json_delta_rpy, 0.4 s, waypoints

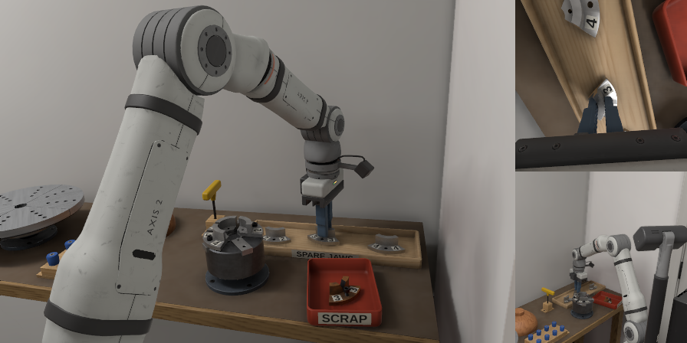R 582 -168 32, -1 0 -100, -98 21 1, 10. Camera -198 -310 438, 89 32 -32, 31 -95 -8

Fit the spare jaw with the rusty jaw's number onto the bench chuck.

{"arm": {"position": {"x": -17.5, "y": 12.4, "z": 60.5}, "rotation": {"roll": 0.0, "pitch": 0.0, "yaw": 8.6}, "grip": 0.00}}
